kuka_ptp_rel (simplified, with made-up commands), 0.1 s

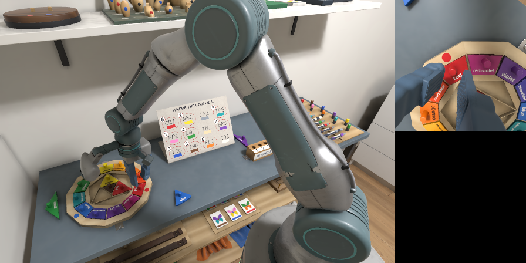R joints -13 32 106 3 41 18, 548 127 892, 1 4 -100, 13 99 4, 22. Torso joints 145. Base. Camera 68 364 1467, 53 -61 -59, -75 -66 1

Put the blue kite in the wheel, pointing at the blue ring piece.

PTP_REL {A1 1.09, A2 -2.17, A3 3.97, A4 0.21, A5 -1.91, A6 -0.95}
